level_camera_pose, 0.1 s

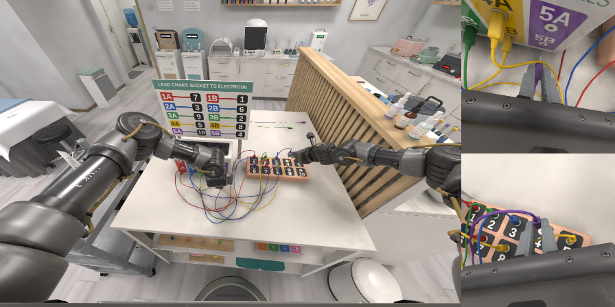R 325 584 576, -32 68 66, 90 0 43, 12. L -42 643 456, 4 84 55, 100 0 -8, 12. Base. Head 0 45. Camera 692, 0 71 71, 100 0 0
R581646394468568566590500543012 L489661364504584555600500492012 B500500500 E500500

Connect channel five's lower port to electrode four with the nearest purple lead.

R581648394468567567590500543000 L489661364504584555600500492000 E501500
